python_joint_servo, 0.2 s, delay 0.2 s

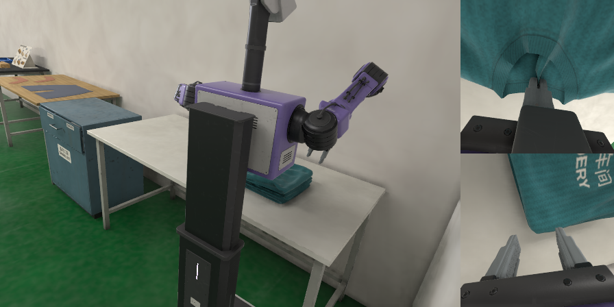R joints 125 14 27 92 -18 -46 46, 538 -113 172, 2 20 -98, 8 98 20, 56. L joints 76 57 80 111 -80 -86 -13, 443 226 79, 0 0 -100, -100 8 0, 2. Torso joints 829. Base. Camera -795 -500 696, 77 51 -38, 58 -81 9
right.servo_j([2.186, 0.238, 0.479, 1.605, -0.309, -0.803, 0.796])
right.gripper.move(0.056)
left.servo_j([1.326, 0.996, 1.395, 1.929, -1.397, -1.509, -0.228])
left.gripper.move(0.002)
torso.move(0.829)
base.move(0.000, 0.000, 0.000)

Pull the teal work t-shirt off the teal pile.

right.servo_j([2.186, 0.237, 0.479, 1.605, -0.310, -0.802, 0.796])
left.servo_j([1.367, 1.027, 1.399, 1.953, -1.347, -1.547, -0.230])
left.gripper.move(0.001)
